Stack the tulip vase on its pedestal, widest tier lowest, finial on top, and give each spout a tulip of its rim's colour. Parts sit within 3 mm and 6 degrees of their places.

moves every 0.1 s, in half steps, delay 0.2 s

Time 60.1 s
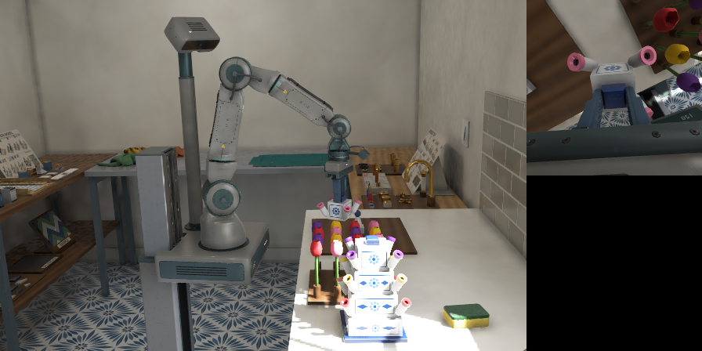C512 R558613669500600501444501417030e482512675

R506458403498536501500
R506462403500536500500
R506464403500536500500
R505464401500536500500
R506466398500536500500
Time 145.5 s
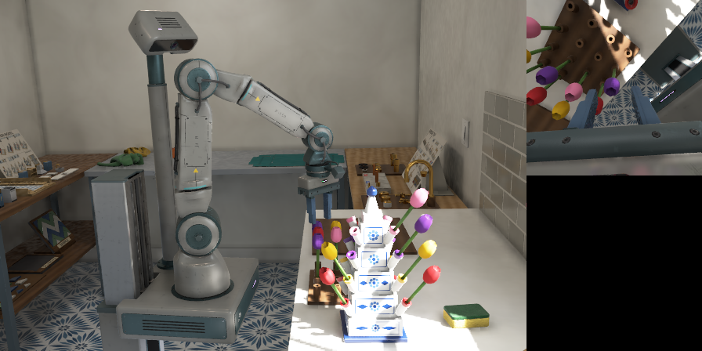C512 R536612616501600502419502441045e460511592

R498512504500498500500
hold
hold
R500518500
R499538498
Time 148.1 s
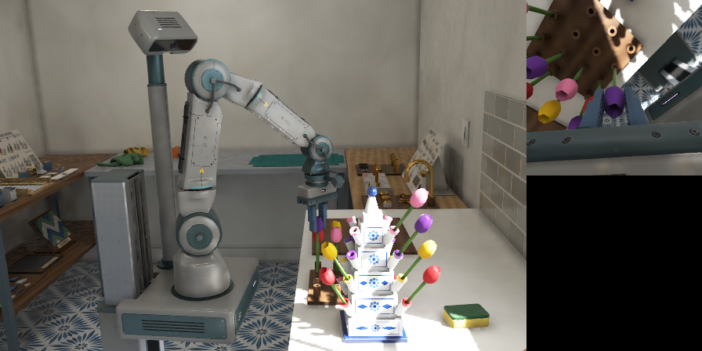C512 R535618618500600500422500438026e467512594

R507450409
R500454401503504498497
R495458400506506494500
R490458400512510488500
R487458402517514485500
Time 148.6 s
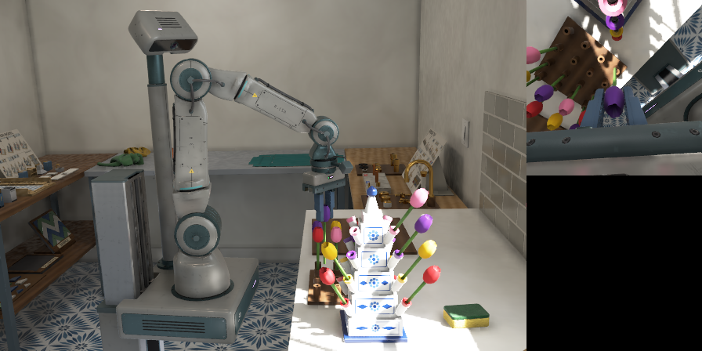C512 R537604596501600502421502439024e458511591

R485458403522518482500
R485458403522520479500
R485458403522520479500
R484456404523518481500
R487456402522518482500
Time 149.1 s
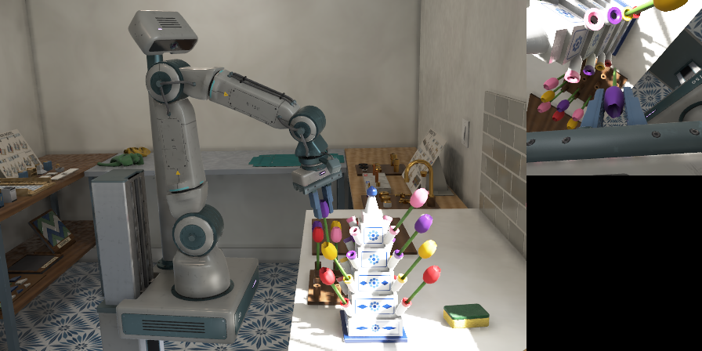C512 R533592567521596521415528456024e445511590

R490458403520518483500
R495464416517514485500
R502476431513510490500
R510494459507508493500
R512508485
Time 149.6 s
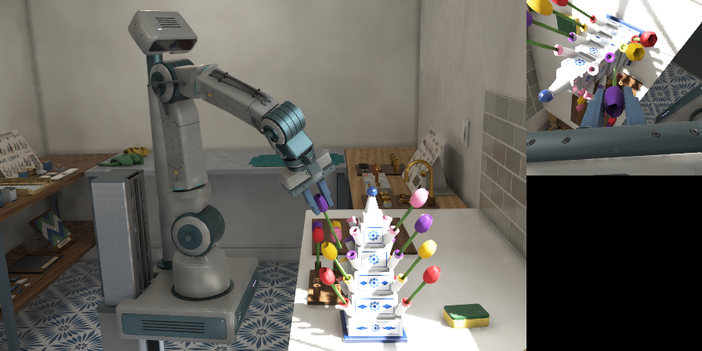C512 R531582545537587533415546474024e448511587

R506508499
R501504502500500500500
hold
R500500500
R501500502
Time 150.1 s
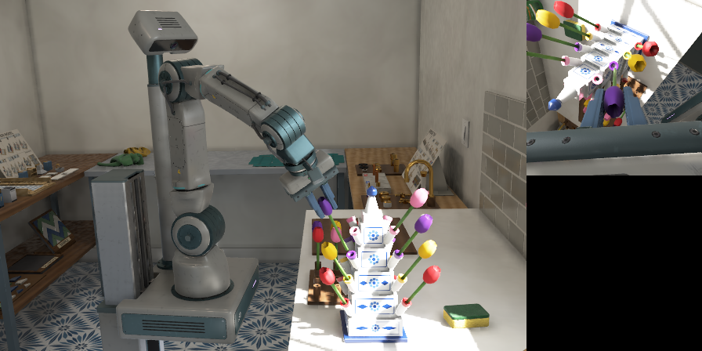C512 R533583542540585534416549477024e454511586

R507510503501500497500
R512522504501502497500
R514530508
R516532511
R516532514
R515530512
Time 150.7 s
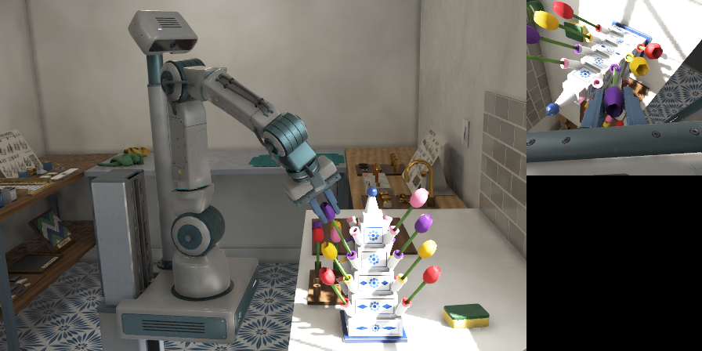C512 R535587543541585534416550478024e455511585

R511524510
R509516506
R505508504
hold
hold
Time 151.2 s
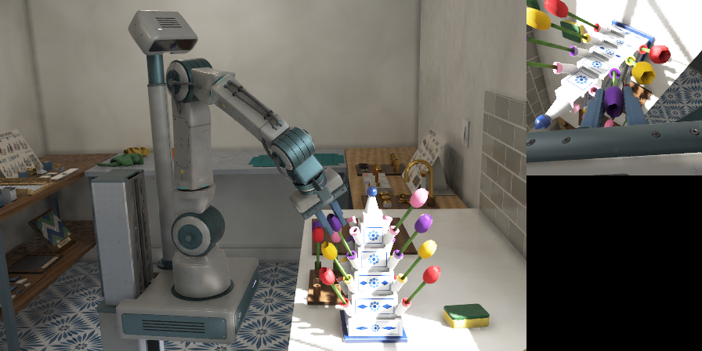C512 R538594546541585534416550478024e458511584

R500502500500500500520
hold
hold
hold
R493488497
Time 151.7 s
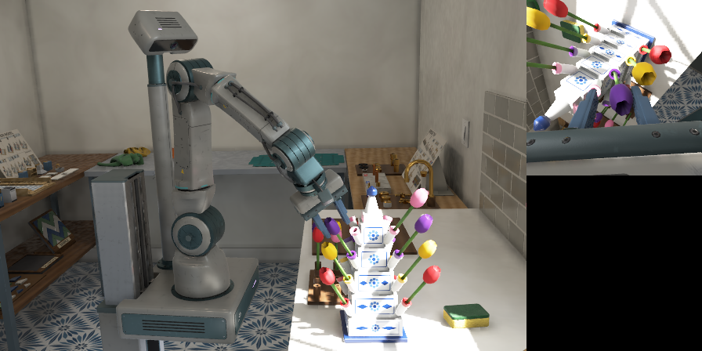C512 R539594546541585534416550478044e458511584

R483468492
R477456489
R478456490
R488464507498498501500
R503472536497496502500
